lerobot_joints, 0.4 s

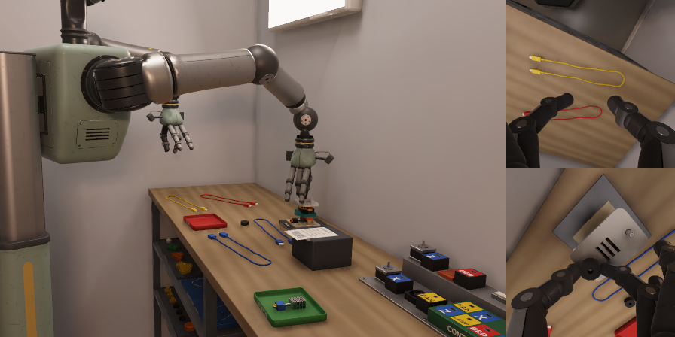R joints 103 13 -129 55 -66 30 -71, 685 -196 106, 0 0 -100, -90 -43 0, 19, tips 0 -20 145, 23 78 145, 0 17 146, -23 78 145. L joints 128 49 -127 110 -75 20 55, 503 305 209, 0 -1 -100, 0 100 -1, 39, tips 0 29 145, 23 -102 129, 0 -28 146, -23 -103 129. Torso joints 769. Base. Camera -393 -1235 431, 63 76 -16, 77 -64 2
{"right_j1.pos": 102.8, "right_j2.pos": 12.7, "right_j3.pos": -129.0, "right_j4.pos": 55.1, "right_j5.pos": -65.9, "right_j6.pos": 30.5, "right_j7.pos": -70.8, "right_grip.pos": 15, "right_thumb_x.pos": 0.0, "right_thumb_y.pos": -19.6, "right_thumb_z.pos": 144.7, "right_index_x.pos": 23.0, "right_index_y.pos": 77.5, "right_index_z.pos": 145.1, "right_middle_x.pos": 0.0, "right_middle_y.pos": 17.5, "right_middle_z.pos": 145.9, "right_ring_x.pos": -23.0, "right_ring_y.pos": 78.1, "right_ring_z.pos": 145.3, "left_j1.pos": 128.4, "left_j2.pos": 49.5, "left_j3.pos": -127.3, "left_j4.pos": 109.7, "left_j5.pos": -75.2, "left_j6.pos": 20.4, "left_j7.pos": 55.2, "left_grip.pos": 31, "left_thumb_x.pos": 0.0, "left_thumb_y.pos": 29.1, "left_thumb_z.pos": 145.0, "left_index_x.pos": 23.0, "left_index_y.pos": -102.5, "left_index_z.pos": 129.1, "left_middle_x.pos": 0.0, "left_middle_y.pos": -27.8, "left_middle_z.pos": 146.4, "left_ring_x.pos": -23.0, "left_ring_y.pos": -102.6, "left_ring_z.pos": 129.0, "t1.pos": 769.5, "forward.pos": 0.0, "left.pos": 0.0, "turn_left.pos": 0.0}

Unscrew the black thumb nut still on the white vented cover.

{"right_j1.pos": 102.9, "right_j2.pos": 12.7, "right_j3.pos": -128.7, "right_j4.pos": 55.6, "right_j5.pos": -66.2, "right_j6.pos": 30.0, "right_j7.pos": -122.3, "right_grip.pos": 3, "right_thumb_x.pos": 0.0, "right_thumb_y.pos": -9.7, "right_thumb_z.pos": 141.0, "right_index_x.pos": 23.0, "right_index_y.pos": 77.2, "right_index_z.pos": 145.2, "right_middle_x.pos": 0.0, "right_middle_y.pos": 4.0, "right_middle_z.pos": 140.9, "right_ring_x.pos": -23.0, "right_ring_y.pos": 78.0, "right_ring_z.pos": 145.3, "left_j1.pos": 128.5, "left_j2.pos": 49.6, "left_j3.pos": -127.3, "left_j4.pos": 109.8, "left_j5.pos": -75.3, "left_j6.pos": 20.4, "left_j7.pos": 55.2, "left_grip.pos": 32, "left_thumb_x.pos": 0.0, "left_thumb_y.pos": 30.2, "left_thumb_z.pos": 145.1, "left_index_x.pos": 23.0, "left_index_y.pos": -102.4, "left_index_z.pos": 128.9, "left_middle_x.pos": 0.0, "left_middle_y.pos": -28.1, "left_middle_z.pos": 146.4, "left_ring_x.pos": -23.0, "left_ring_y.pos": -102.9, "left_ring_z.pos": 128.7, "t1.pos": 769.2, "forward.pos": 0.0, "left.pos": 0.0, "turn_left.pos": 0.0}
